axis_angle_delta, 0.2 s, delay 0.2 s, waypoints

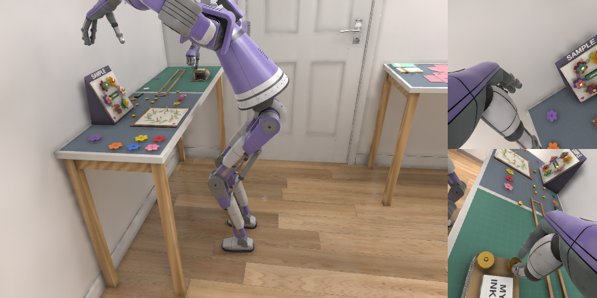R 319 -485 880, 0 0 -100, 34 94 0, 3, tips 15 34 125, 16 60 125, 7 43 74, -10 40 66. L 399 325 1180, 0 0 -100, -100 0 0, 96, tips 15 12 123, 21 -106 124, 4 -106 125, -13 -107 122. Base. Camera -210 1368 1346, 17 -86 -48, -98 -17 -5

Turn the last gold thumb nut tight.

right position: -0.1 -0.1 0.2; rotation: -0.01 0.00 1.00 50.8; gripper: 0.3; thumb: 0.0 0.0 0.0; index: 0.0 0.0 0.0; middle: 0.0 0.0 0.0; ring: 0.0 0.1 0.1
left position: -0.1 0.0 -0.1; rotation: -0.70 -0.03 0.71 0.1
base: 0.0 0.0 0.0
